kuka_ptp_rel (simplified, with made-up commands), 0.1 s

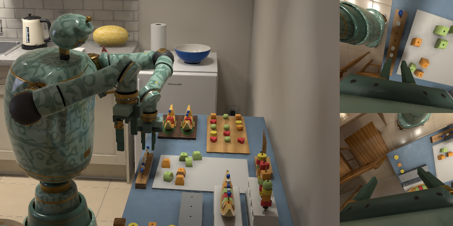R joints 136 61 -105 102 157 -130 87, 454 -344 1130, 0 0 -100, 0 100 0, 110. L joints 108 19 -105 112 120 -91 39, 400 37 921, -1 1 -100, 98 18 -1, 26. Torso joints 285. Base. Camera 901 -1559 1721, -23 90 -37, 97 25 1

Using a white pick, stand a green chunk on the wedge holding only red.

L: PTP_REL {A1 -1.09, A2 -3.23, A3 -0.23, A4 -2.49, A5 -0.78, A6 0.55, A7 0.71}
